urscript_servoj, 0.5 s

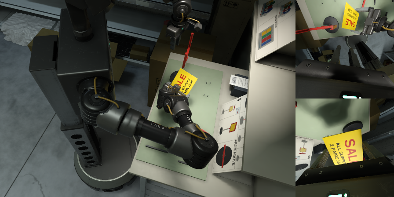R joints 79 32 -109 131 -21 -52 -71, 459 -29 1025, 51 59 -63, -70 71 9, 104. L joints 132 11 -104 111 -69 37 -35, 431 67 1258, 0 0 -100, -73 -68 0, 26. Torso joints 844. Base. Camera 159 -679 1996, 11 54 -84, 99 -16 3
servoj([1.3830, 0.5623, -1.9010, 2.2822, -0.3678, -0.9002, -1.2435]) # right
rq_move(14) # right
servoj([2.3090, 0.1915, -1.8211, 1.9323, -1.2050, 0.6399, -0.6196]) # left
rq_move(195) # left
set_torso([0.844])
set_base([0.000, 0.000, 0.0000])

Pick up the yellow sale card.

servoj([0.9940, 0.7027, -1.6941, 2.3202, 0.2025, -0.8508, -1.4211]) # right
rq_move(25) # right
set_base([0.000, 0.000, 0.0001])
